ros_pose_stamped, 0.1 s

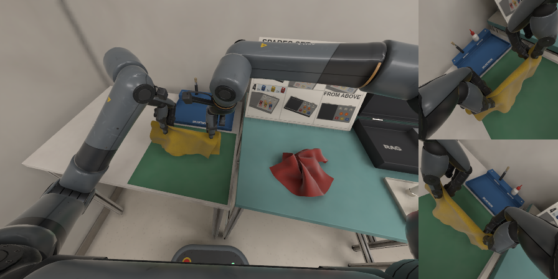R 466 6 880, -29 6 -96, 96 8 -28, 0, tips 18 43 121, 25 59 124, 6 59 123, -14 43 56. L 487 156 882, -30 4 -95, -90 32 30, 0, tips 16 -36 124, 24 -51 125, 6 -48 125, -14 -42 57. Base. Head 2 50. Camera 127 2 1258, 64 2 -77, 3 -100 0
right_pose: {position: {x: 0.4664, y: 0.0061, z: 0.8803}, orientation: {x: -0.674, y: -0.724, z: 0.077, w: 0.127}}
right_gripper: {position: 0.0000}
right_thumb: {thumb_x: 0.0183, thumb_y: 0.0434, thumb_z: 0.1209}
right_index: {index_x: 0.0246, index_y: 0.0589, index_z: 0.1244}
right_middle: {middle_x: 0.0056, middle_y: 0.0593, middle_z: 0.1229}
right_ring: {ring_x: -0.0136, ring_y: 0.0427, ring_z: 0.0562}
left_pose: {position: {x: 0.4874, y: 0.1564, z: 0.8823}, orientation: {x: 0.572, y: -0.806, z: -0.106, w: 0.112}}
left_gripper: {position: 0.0000}
left_thumb: {thumb_x: 0.0164, thumb_y: -0.0359, thumb_z: 0.1243}
left_index: {index_x: 0.0238, index_y: -0.0512, index_z: 0.1250}
left_middle: {middle_x: 0.0056, middle_y: -0.0484, middle_z: 0.1251}
left_ring: {ring_x: -0.0135, ring_y: -0.0424, ring_z: 0.0566}
base: {forward: 0.0000, left: 0.0000, turn_left: 0.000}
head: {pan: 0.033, tilt: 0.872}

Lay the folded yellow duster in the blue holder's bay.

right_pose: {position: {x: 0.4660, y: 0.0058, z: 0.8813}, orientation: {x: -0.674, y: -0.723, z: 0.081, w: 0.130}}
right_thumb: {thumb_x: 0.0204, thumb_y: 0.0644, thumb_z: 0.1107}
right_index: {index_x: 0.0236, index_y: 0.0446, index_z: 0.1190}
right_middle: {middle_x: 0.0056, middle_y: 0.0494, middle_z: 0.1182}
right_ring: {ring_x: -0.0134, ring_y: 0.0427, ring_z: 0.0562}
left_pose: {position: {x: 0.4873, y: 0.1568, z: 0.8859}, orientation: {x: 0.568, y: -0.808, z: -0.114, w: 0.110}}
left_thumb: {thumb_x: 0.0207, thumb_y: -0.0691, thumb_z: 0.1088}
left_index: {index_x: 0.0219, index_y: -0.0329, index_z: 0.1164}
left_middle: {middle_x: 0.0056, middle_y: -0.0335, middle_z: 0.1156}
left_ring: {ring_x: -0.0133, ring_y: -0.0417, ring_z: 0.0569}
